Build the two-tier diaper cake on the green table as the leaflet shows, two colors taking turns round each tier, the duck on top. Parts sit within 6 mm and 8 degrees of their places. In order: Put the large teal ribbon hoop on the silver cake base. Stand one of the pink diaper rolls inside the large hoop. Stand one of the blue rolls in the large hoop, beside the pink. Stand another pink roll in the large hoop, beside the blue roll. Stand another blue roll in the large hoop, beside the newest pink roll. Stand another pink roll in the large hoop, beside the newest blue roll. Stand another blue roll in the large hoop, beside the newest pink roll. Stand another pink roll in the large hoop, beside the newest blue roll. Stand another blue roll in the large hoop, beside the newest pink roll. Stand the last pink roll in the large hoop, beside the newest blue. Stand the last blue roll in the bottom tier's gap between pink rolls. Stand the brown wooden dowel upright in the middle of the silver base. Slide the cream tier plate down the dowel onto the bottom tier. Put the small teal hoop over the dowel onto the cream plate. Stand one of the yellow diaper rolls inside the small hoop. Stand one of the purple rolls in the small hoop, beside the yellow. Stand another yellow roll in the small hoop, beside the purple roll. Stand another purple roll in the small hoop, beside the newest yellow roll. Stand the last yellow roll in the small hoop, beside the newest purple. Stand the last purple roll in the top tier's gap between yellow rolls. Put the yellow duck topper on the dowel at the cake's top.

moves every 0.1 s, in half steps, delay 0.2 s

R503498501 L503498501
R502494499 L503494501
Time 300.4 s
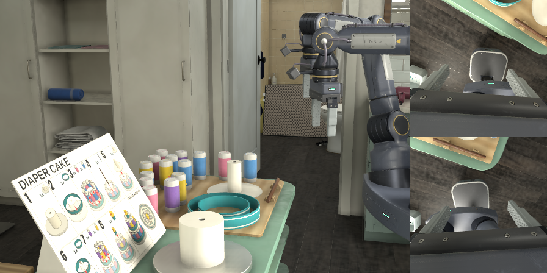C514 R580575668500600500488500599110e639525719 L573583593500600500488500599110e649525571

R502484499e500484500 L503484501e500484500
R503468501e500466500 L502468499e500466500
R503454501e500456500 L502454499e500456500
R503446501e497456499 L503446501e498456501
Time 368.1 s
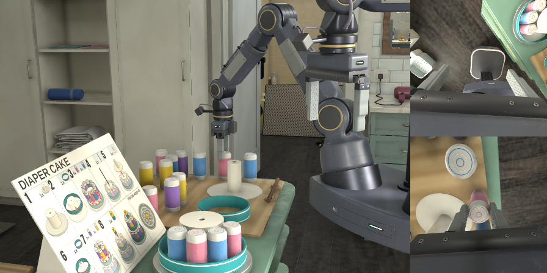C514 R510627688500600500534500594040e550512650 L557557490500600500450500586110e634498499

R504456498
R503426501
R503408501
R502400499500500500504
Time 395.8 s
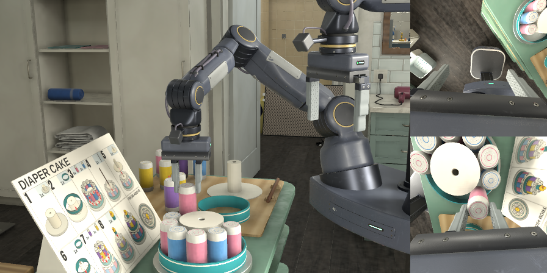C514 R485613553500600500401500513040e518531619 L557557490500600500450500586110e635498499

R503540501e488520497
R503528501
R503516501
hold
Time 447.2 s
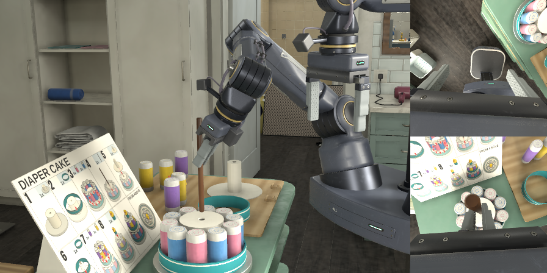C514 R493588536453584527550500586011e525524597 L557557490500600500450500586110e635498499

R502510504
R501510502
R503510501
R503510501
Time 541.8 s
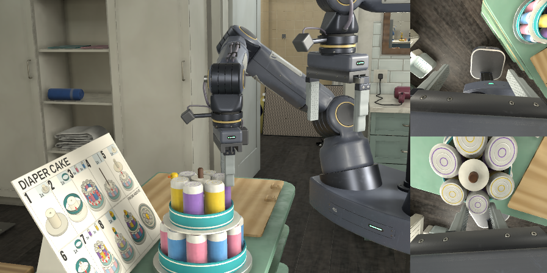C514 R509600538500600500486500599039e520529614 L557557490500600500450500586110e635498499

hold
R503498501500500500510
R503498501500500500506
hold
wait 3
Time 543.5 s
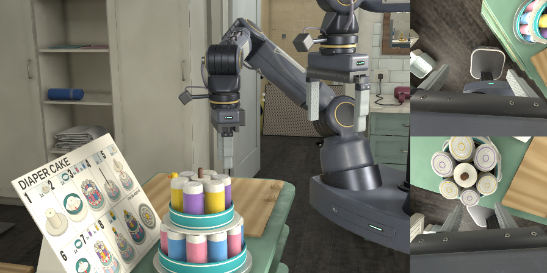C514 R506590547498600500486500599061e526522626 L557557490500600500450500586110e635499499

R470520602500500511500e546480572
R471522599499500509500e549480564
R471522601499500509500e553482558
R471520599499500509500
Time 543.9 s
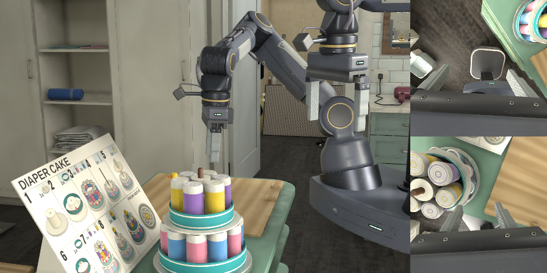C514 R499593569491600499487500599061e536518641 L557557490500600500450500586110e635498499

R470520602500500511500
R469522600498502512500
R469522600498502512500e547490530
R470520602500500511500e540494528
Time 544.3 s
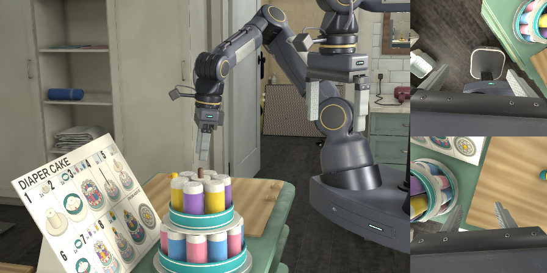C514 R492598590484599498487500599061e548514650 L557557490500600500450500586110e635498499

R470520602499500509500e534496524
R471520599499500509500e529500522
R469522600500502511500e524506525
R471522599500502511500e518510527
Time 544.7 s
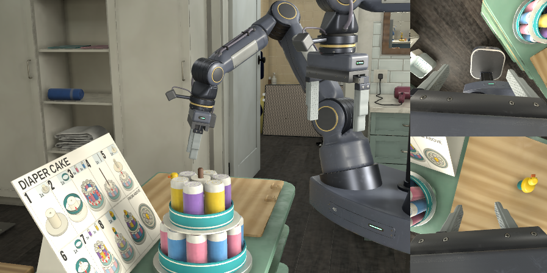C514 R485603609478598497487500599061e555513655 L557557490500600500450500586110e635498499

R469524600498500512500e514516533
R470530598498500512500e508526538
R477538584
R480546571501502506500
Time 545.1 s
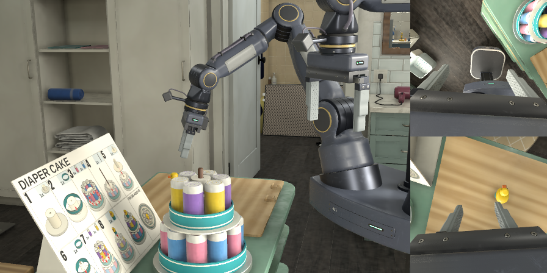C514 R477609634470595496488501599061e559517663 L557557490500600500450500586110e634498499

R488542544
R497534519501500502500
R500518504
hold
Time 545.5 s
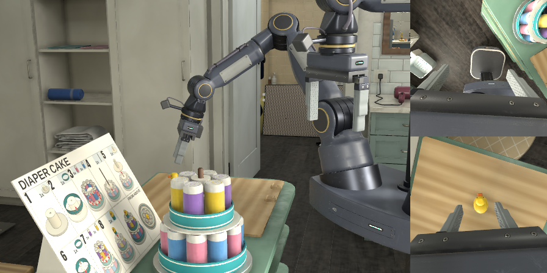C514 R473618646466594496488500599061e557523669 L556557490500600500450500586110e634499499

R504498500
R504498500
hold
hold
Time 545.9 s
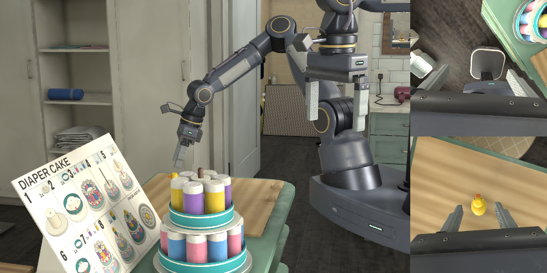C514 R473620647466594496488500599061e556523669 L557557490500600500450500586110e634499499

hold
R503496497
hold
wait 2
R502522499500502500500
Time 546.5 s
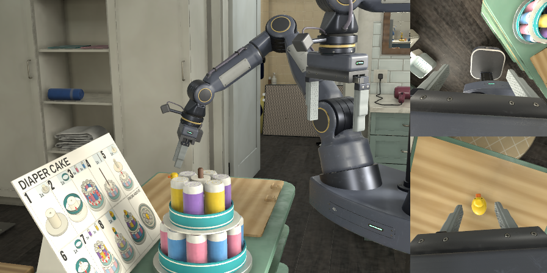C514 R473620646466594496488500599061e556523669 L557557490500600500450500586110e634499499

R501548497500504500500
R500568496e469534513
R501570497e467538514
R504562500e472532510
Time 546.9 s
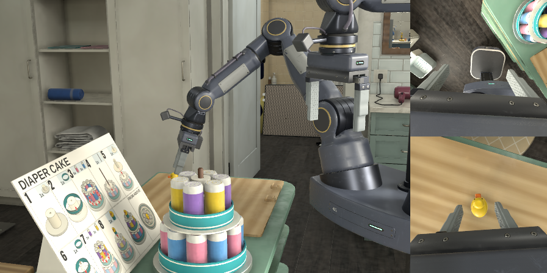C514 R473629646466594496490500599061e552527670 L556557490500600500450500586110e634499499

R504542500e480522504
R504520498e490512502
Re496504502
R502498499
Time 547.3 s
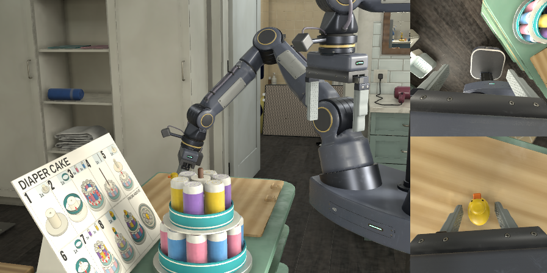C514 R473639646467594496490500599061e547533672 L557557490500600500450500586110e635499499

R503498501500502500460
R502498499500502500460
R502496499501500502460
hold
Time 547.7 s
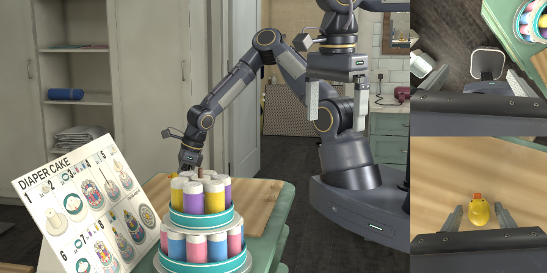C514 R473639646467594497491500600061e547533672 L557557490500600500450500586110e635498499

R503498501500500500460
R503498501500500500460
hold
hold
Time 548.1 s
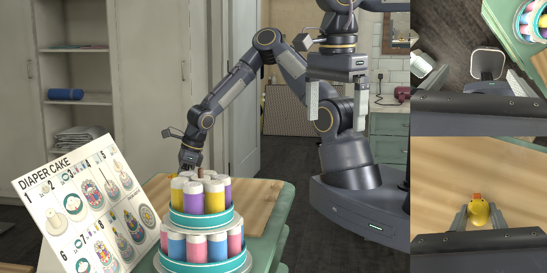C514 R473639646466594497490500600039e547533672 L557557490500600500450500586110e634498499

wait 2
R502480499
R502458495
R507438475
R510430452
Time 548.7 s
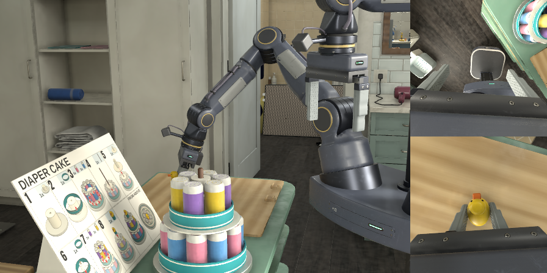C514 R473635646466594497490500600039e549530671 L556557490500600500450500586110e634498499

R514434431500498500500e515460468
R518438414e508464464
R519446407
R519448403500498500500
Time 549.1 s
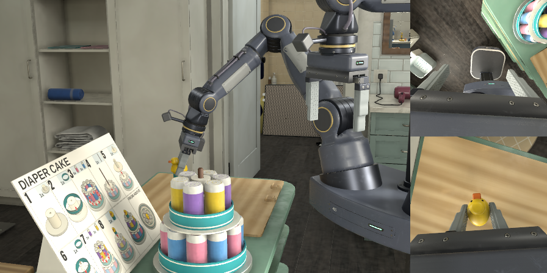C514 R475623635466594497490500599039e552523666 L557557490500600500450500586110e634498499

R518452405
R518454405498498501500
R518452403497498499500e487490475
R518452405499496498500e482496477
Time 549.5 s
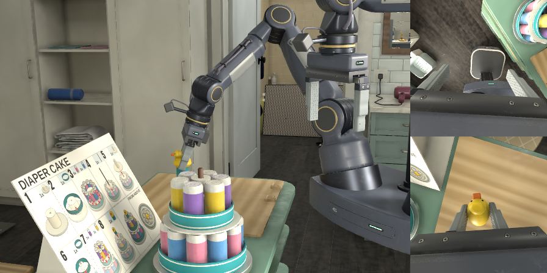C514 R479611611466594496489500599039e552514655 L557557490500600500450500586110e634499499

R519452403e478498474
R519452403e475498472
R518452403500498500500e470502469
R518452405e464506467
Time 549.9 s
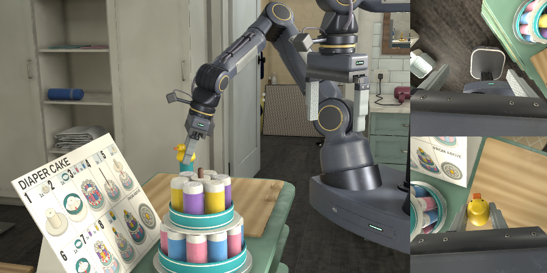C514 R483601591467594496487500599039e547514649 L557557490500600500450500586110e635499499

R519452407498498501500e461508464
R518452405e460508458
R519452403500498500500e457512449
R518454405500498500500e459512444
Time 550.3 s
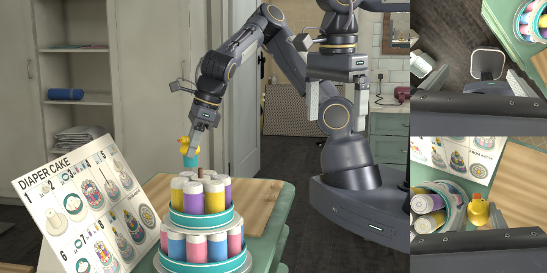C514 R486591570466594495486500599039e539515641 L557557490500600500450500586110e635498499

R518452405e460512437
R519454407500498500500e464512431
R518460410e469514428
R518468419499498503500e475514432
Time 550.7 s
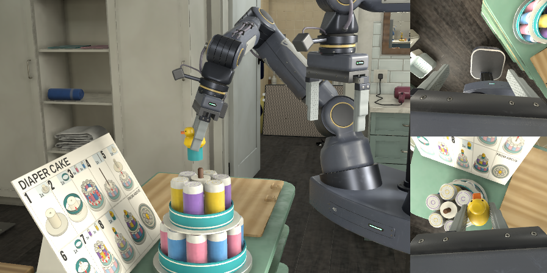C514 R490581549467594495485500599039e531517627 L557557490500600500450500586110e635498499

R513484438
R510498461
R506502482
hold
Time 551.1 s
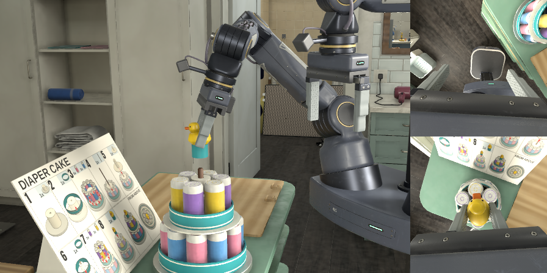C514 R493577535466594495484500599039e527520616 L557557490500600500450500586110e635499499

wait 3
R501500502
hold
R502500504
hold
hold
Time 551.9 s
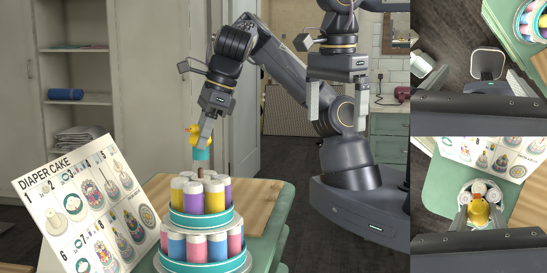C514 R493577535466594494484500599039e527520615 L557557490500600500450500586110e635499499

hold
R503500501
R503506501
R503510501
R501510502
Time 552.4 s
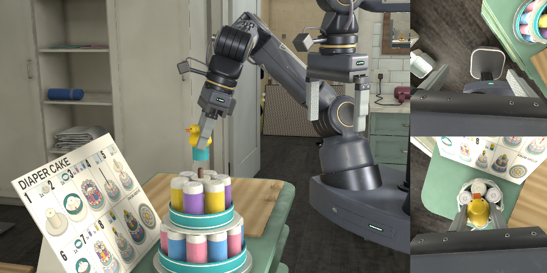C514 R493578535466594494484500599039e527520616 L557557490500600500450500586110e635499499

R501510502
R503510501
R503510501
R503510501
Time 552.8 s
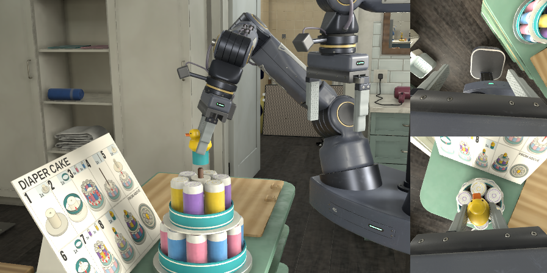C514 R493581535466594494484500599039e526521615 L557557490500600500450500586110e635499499

R503510501
R503510501
R501510502
R501510502
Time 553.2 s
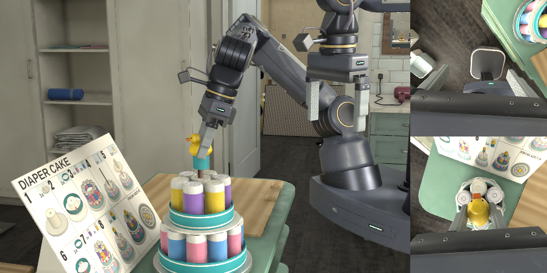C514 R493583535466594494484500599039e526521615 L557557490500600500450500586110e635499499

R503510501
R503508501
R503508501
R503510501
